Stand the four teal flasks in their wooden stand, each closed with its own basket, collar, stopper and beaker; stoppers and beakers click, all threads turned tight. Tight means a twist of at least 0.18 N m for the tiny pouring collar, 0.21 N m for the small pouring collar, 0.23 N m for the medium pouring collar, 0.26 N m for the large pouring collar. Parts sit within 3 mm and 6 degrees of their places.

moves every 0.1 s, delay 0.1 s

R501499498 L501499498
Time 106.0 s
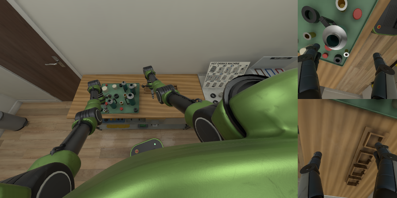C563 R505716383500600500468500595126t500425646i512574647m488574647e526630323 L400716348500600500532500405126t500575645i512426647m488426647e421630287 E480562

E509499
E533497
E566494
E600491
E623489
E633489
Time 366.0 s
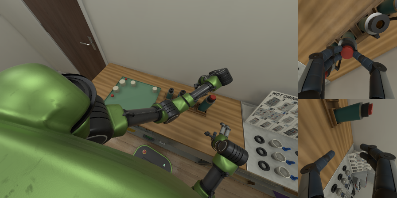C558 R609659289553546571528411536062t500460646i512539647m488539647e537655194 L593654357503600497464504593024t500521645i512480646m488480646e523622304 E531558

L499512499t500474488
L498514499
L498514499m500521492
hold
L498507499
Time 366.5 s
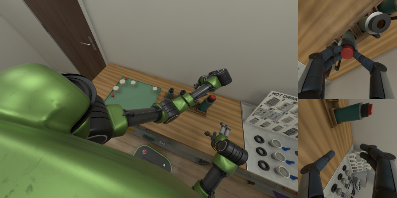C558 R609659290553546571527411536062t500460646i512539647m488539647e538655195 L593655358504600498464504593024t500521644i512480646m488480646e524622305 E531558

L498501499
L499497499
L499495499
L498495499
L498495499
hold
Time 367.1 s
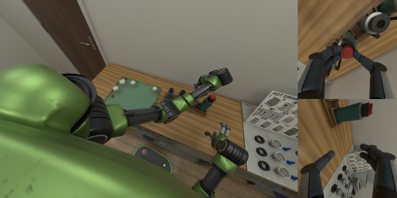C558 R609659289553546571528411537062t500460646i512539647m488539647e537655193 L592654357503600497464504593024t500521644i512480646m488480646e523622304 E531558

hold
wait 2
L499499500t500486495i500512496m500511496
L498500499t500499500i500501500m500501500
Lt500501500i500499500m500499500
L498497499t500502500i500497500m500497500
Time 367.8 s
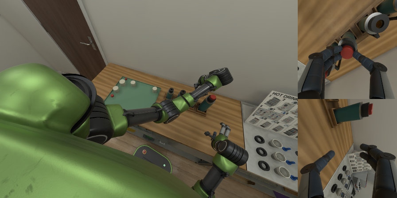C558 R609659289553546571528411537062t500460646i512539647m488539647e537655194 L592654357503600497464504593027t500522645i512479647m488479646e523622304 E531558

L497488500t500503500i500497500m500496500
L492480501t500508500i500491500m500491500
L475481503500501500500t500513501i500487500m500487501
L456488506500502500500m500489500
L437498509
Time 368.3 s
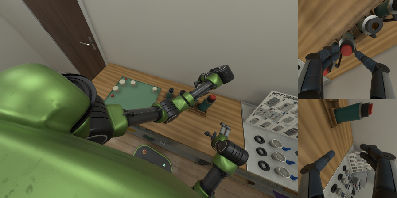C558 R609659289553546571528411536062t500460646i512539647m488539647e537655194 L590649357503600497465504593042t500530645i512471647m488471647e522622304 E531558

L426505510500502501500
L421511511501501501500
L420513511t500501500
L420515511500499501500
L420515511500498501500
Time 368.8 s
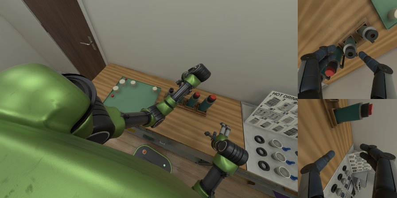C558 R609659289553546571528411537062t500460646i512539647m488539647e537655194 L557651363504600498467503594056t500537645i512464647m488464646e500641303 E531558

L420515511500497501500
L421515511500497501500
L421515511500496501500
L421515511500495501500
L421515511501494502500
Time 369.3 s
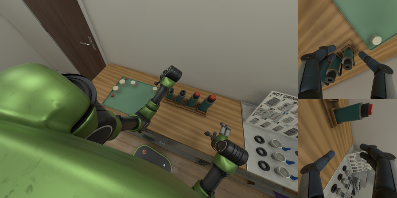C558 R609659289553546571528411537062t500460646i512539647m488539647e537655194 L523658368503600498462503593056t500537645i512464647m488464646e480651298 E531558

L421514511501494502500
L421514510501493502500
L422514510500492501500
L422515511500492501500
L422515511501492501500
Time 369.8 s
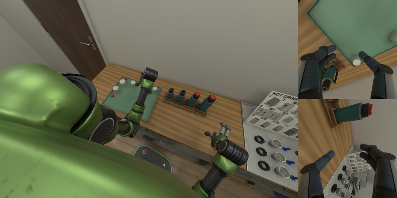C558 R609659289553546571528411537062t500460646i512539647m488539647e538655194 L492664373502600499454502589056t500537645i512464647m488464646e468655293 E531558

L421515511501492501500
L421514510501491501500
L422514510501491501500
L422514510501492501500
L422515511501493501500
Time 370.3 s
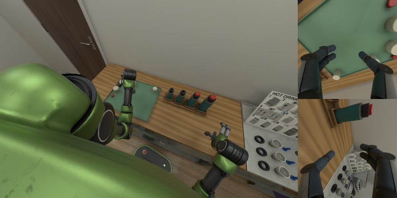C558 R609659289553546571527411537062t500460646i512539647m488539647e538655194 L454671380502600499442502582056t500537645i512464647m488464646e458656290 E531558

L422515511501494502500
L423517511501494502500
L426518510501495501500
L437520509
L451521507501498501500
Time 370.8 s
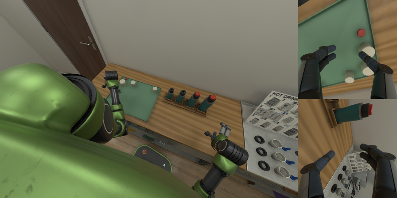C558 R609659289553546571527411537062t500460646i512539647m488539647e538655194 L424678384501600500436501576056t500537645i512464647m488464646e452655293 E531558

L471520504
L487517502
L497511500
hold
L501501499
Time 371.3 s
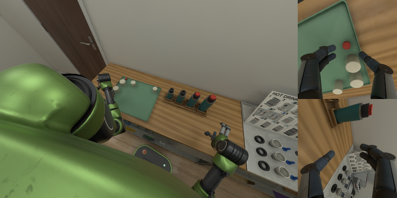C558 R609659289553546571527411537062t500460646i512539647m488539647e538655194 L411686387501600500434500575056t500537645i512464647m488464646e449654295 E531558

L501500499
hold
hold
L500499499
hold
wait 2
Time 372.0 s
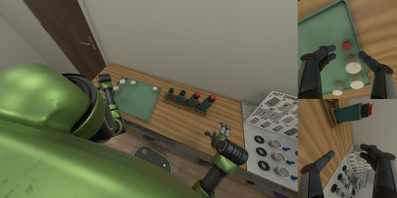C558 R609659289553546571527411537062t500460646i512539647m488539647e538655194 L411687387500600501434500575056t500537645i512464647m488464646e449655294 E531558

hold
L501499498
hold
hold
L501499498
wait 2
L500510499498500499500t500496500i500504500m500504500
L500520500497500498500t500495500i500505500m500505500
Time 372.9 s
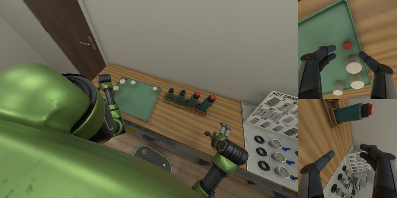C558 R609659289553546571527411537062t500460646i512539647m488539647e538655194 L411687386500600501434500575056t500537645i512464647m488464646e449655294 E531558

L500524500t500495500i500505500
L500520500t500495500i500505500m500505500
L500516499t500495500i500506500m500505500
L500513498t500495500m500505500
L500510498t500495500i500506500m500505500
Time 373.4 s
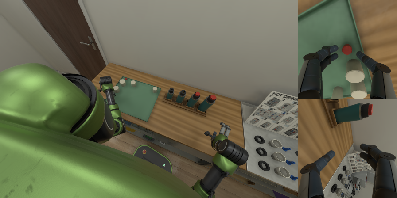C558 R609659289553546571527411537062t500460646i512539647m488539647e538655194 L411696387502600498434503575042t500530646i512471647m488471646e449655294 E531558

L500506499t500495500i500506500m500505500
L500503499t500495500i500506500m500505500
Lt500495500i500506500m500505500
Lt500495500i500506500m500505500
Lt500495500i500506500m500505500
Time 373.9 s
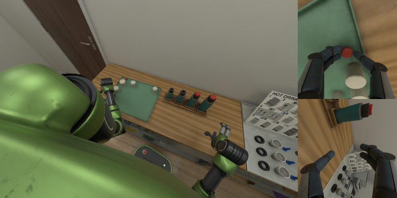C558 R609659289553546571527411537062t500460646i512539647m488539647e538655194 L411699387502600498434503575027t500523645i512479647m488478646e450655294 E531558

Lt500495500i500506500m500505500
Lt500500499i500501499m500505500
Lt500497499i500503499m500501500
L500498499t500493498i500506498m500503499
L500492499t500489497i500508498m500505498
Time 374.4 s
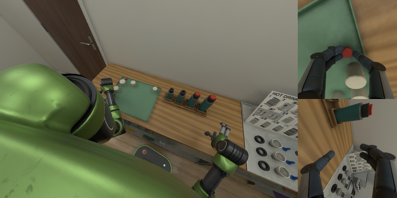C558 R609659289553546571527411537062t500460646i512539647m488539647e538655194 L411699387502600498434503575023t500522646i512482647m488482647e450655294 E531558

L503485499t500492498i500507498m500504498
L514477498m500505498
L529472496m500506498
L547470493500501500500i500508497
L561471492500502500500t500492497
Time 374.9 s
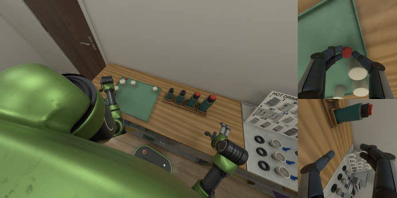C558 R609659289553546571527411537062t500460646i512539647m488539647e538655194 L417691386502600498434503575021t500520645i512482647m488481646e452655293 E531558

L570473491500503499500t500491497i500509497m500507498
L574475491499504499500t500490496
L575477490499505499500
L576478491499506499500
L576478491500507499500
